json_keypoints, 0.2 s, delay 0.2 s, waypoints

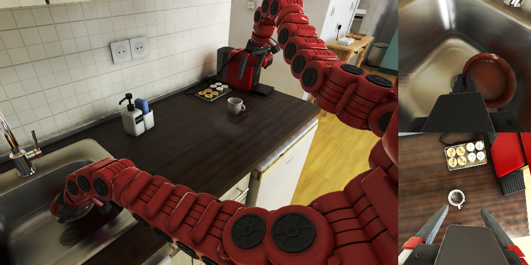R 715 -380 1088, 24 -6 -97, -24 -97 0, 80. L 781 423 831, 49 31 -81, 67 -74 12, 7. Camera 179 453 1459, 58 -58 -57, -71 -71 1
{"right": {"points": [685.8, -372.6, 1204.3, 726.4, -331.1, 1088.0, 702.7, -428.2, 1088.0]}, "left": {"points": [722.2, 385.8, 928.8, 790.3, 413.1, 832.9, 772.1, 433.4, 829.6]}}

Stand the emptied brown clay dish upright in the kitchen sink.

{"right": {"points": [685.1, -374.8, 1208.9, 725.3, -333.0, 1092.5, 700.3, -429.8, 1092.0]}, "left": {"points": [720.3, 386.7, 888.3, 786.7, 415.9, 792.1, 773.5, 430.8, 789.6]}}
